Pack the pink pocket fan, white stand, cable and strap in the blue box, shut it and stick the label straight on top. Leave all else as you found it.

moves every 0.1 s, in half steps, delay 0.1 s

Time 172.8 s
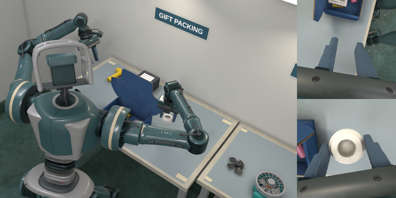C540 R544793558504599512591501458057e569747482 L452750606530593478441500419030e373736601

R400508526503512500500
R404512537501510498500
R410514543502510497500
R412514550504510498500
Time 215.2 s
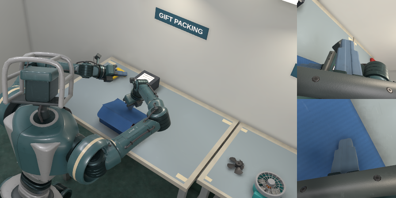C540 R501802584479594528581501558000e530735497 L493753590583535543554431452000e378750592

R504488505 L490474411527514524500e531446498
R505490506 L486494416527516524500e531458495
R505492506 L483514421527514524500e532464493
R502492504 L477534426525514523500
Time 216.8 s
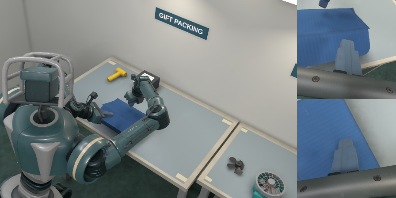C540 R502799585479594528581501558000e529734498 L480785549575550543550500413000e400744589

hold
L499502502
R502498501 L496510499
R502496501496500502500 L492524497502504501500
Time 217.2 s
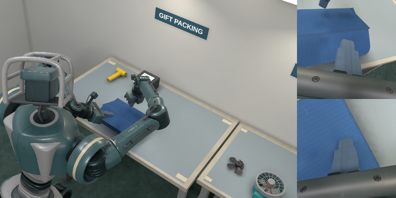C540 R502799585479594528581501558000e529733498 L480786550575550543550500413000e400744589

R502496504495500504500 L487544493502506501500
R504496505494500505500 L481560492500506500500
R504494505494500505500 L483566490498506499500
R503496502495500504500 L486564492e494540498
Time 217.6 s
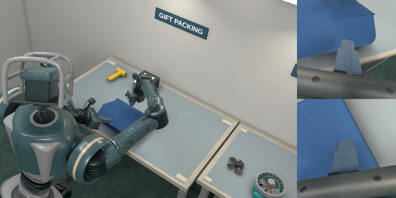C540 R503798586476594524581506558000e527735500 L476798548577550540546500411000e397753590

L494558498e501534496
L506548505e502526497
L519538508
L525524513
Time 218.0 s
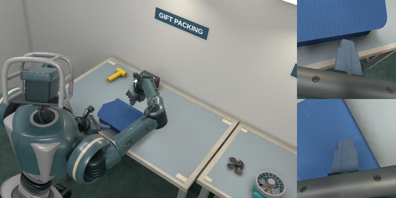C540 R503798586475594523581507558000e527735500 L477808548577550540546500411000e398759589

L527508514
L522494514
L516480509
L510470507e503472502
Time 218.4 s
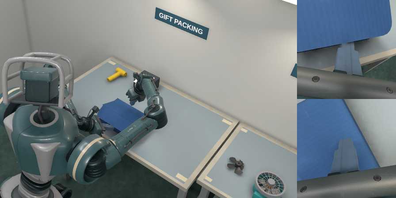C540 R503797586475594523581507558000e527735500 L482808551577550540546500411000e399758589

L506466505
L506464505
L505464506
L506460509
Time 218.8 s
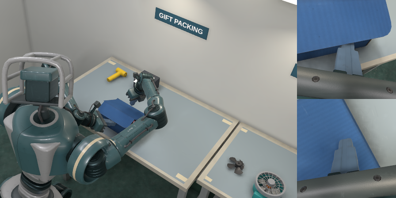C540 R503797586475594523581507558000e527735500 L483800552577550540546500411000e398752589

L507458510
Re500500500 L509458511e494464501
L509462511
L511464513
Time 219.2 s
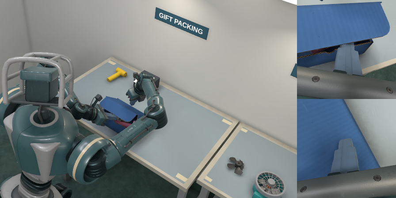C540 R503798586475594523581507558000e527735500 L485793554577550540546500411000e397747590

L511468513
L509474511
L506482509
L504488505
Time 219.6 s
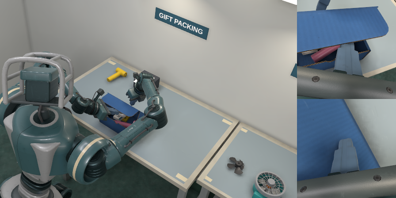C540 R503797586475594523581507558000e527735500 L487787557577550540546500411000e396743590

L497492500
L489494495
L477492488
L471490482e492488501
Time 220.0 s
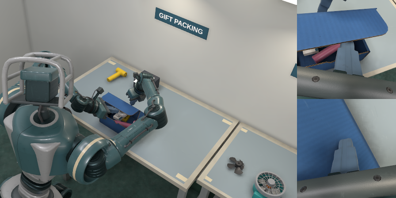C540 R503797586475594523581507558000e527735500 L485784556577550540546500411000e394741590

L474488478500498500500
R500500500 L482486477500494500500
L491488481500492500500
L499492484502494501500
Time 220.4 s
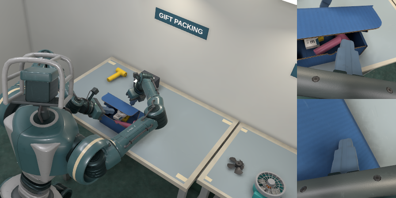C540 R503797586475594523581507558000e527735500 L481782552576550541548500412000e395740590

hold
L501500498500498500500
L500500500
hold
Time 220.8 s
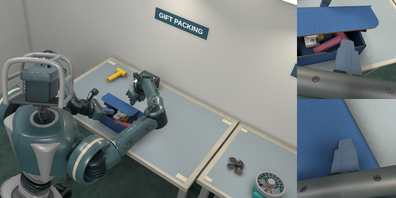C540 R503797586475594523581507558000e527735500 L481781551575550544550500414000e399739589

L502498501
R498502499501500498500 L510490510500498500500
R497502498505500496500 L518482520
R498502496505500496500 L518486520499498502500
R500502497504500498500 L512494518
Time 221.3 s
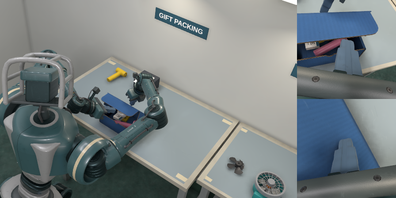C540 R503798586477594525581504558000e528735499 L483779553574550545551500414000e398738589

R498502499501500498500 L508510513e496500502
L506522509
L503530502502500497500
R500502500501500498500 L500534500504500495500
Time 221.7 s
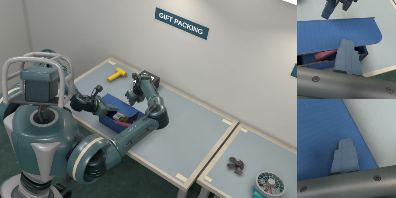C540 R503798586478594526581503558000e528734499 L485781555574550545552500414000e398740589

R500502500 L502534501503500492500
L504536505504500491500
R501500498503500500500 L506536509507500490500e506528499
L508534513507498490500
